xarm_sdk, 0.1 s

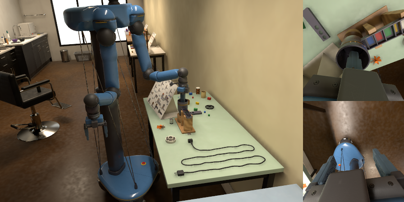R 135 -520 187, 0 0 -100, -82 -58 0, 94. L 472 106 178, 0 0 -100, -17 -99 0, 0. Base. Camera 883 -1447 886, -36 84 -40, 93 37 -5
right.set_servo_cartesian([134.8, -520.2, 187.4, 180.0, 0.2, -54.8])
right.set_gripper_position(850)
left.set_servo_cartesian([472.3, 105.9, 177.5, 179.9, 0.0, -9.9])
left.set_gripper_position(0)
base.move(0.0, 0.0, 0.0)

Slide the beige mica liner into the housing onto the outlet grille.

right.set_servo_cartesian([135.0, -520.2, 187.4, 180.0, 0.2, -54.8])
left.set_servo_cartesian([472.6, 106.3, 199.9, 179.9, 0.2, -9.9])
base.move(0.1, -0.2, 0.0)
